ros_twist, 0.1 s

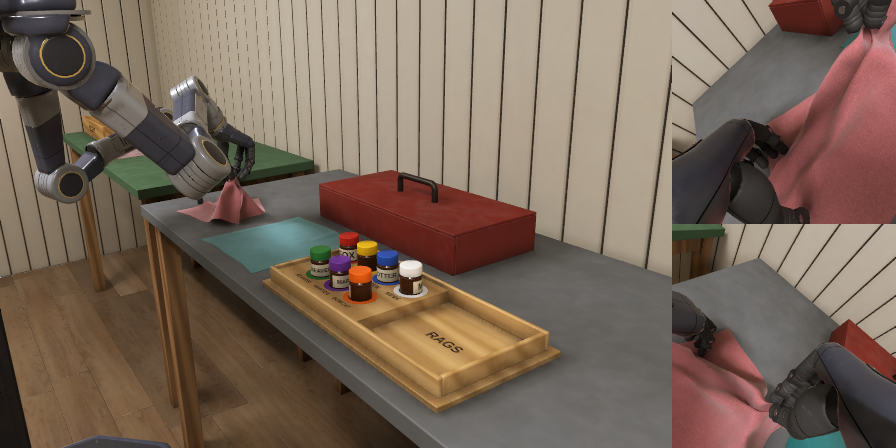R 500 103 119, 0 8 -100, 99 13 1, 0, tips 16 37 125, 21 50 126, 4 50 125, -13 47 122, -27 49 109. L 498 255 25, -1 -8 -100, -96 27 -1, 66, tips 15 -7 124, 21 -87 125, 4 -90 125, -13 -83 122, -27 -85 109. Base. Camera -86 -1291 474, 50 80 -32, 84 -54 -4

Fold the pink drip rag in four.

right_twist: {linear: {x: 0.000, y: 0.000, z: 0.000}, angular: {x: 0.00, y: 0.00, z: 0.00}}
right_gripper: {position: 0.000}
right_thumb: {thumb_x: 0.000, thumb_y: 0.000, thumb_z: 0.000}
right_index: {index_x: 0.000, index_y: 0.000, index_z: 0.000}
right_middle: {middle_x: 0.000, middle_y: 0.000, middle_z: 0.000}
right_ring: {ring_x: 0.000, ring_y: 0.000, ring_z: 0.000}
right_little: {little_x: 0.000, little_y: 0.000, little_z: 0.000}
left_twist: {linear: {x: 0.035, y: -0.005, z: 0.016}, angular: {x: 0.00, y: 0.00, z: 0.00}}
left_gripper: {position: 0.085}
left_thumb: {thumb_x: 0.000, thumb_y: 0.010, thumb_z: 0.000}
left_index: {index_x: 0.000, index_y: -0.013, index_z: 0.001}
left_middle: {middle_x: 0.000, middle_y: -0.009, middle_z: 0.000}
left_ring: {ring_x: 0.000, ring_y: 0.000, ring_z: 0.000}
left_little: {little_x: 0.000, little_y: -0.010, little_z: -0.005}
cmd_vel: {linear: {x: 0.000, y: 0.000}, angular: {z: 0.00}}
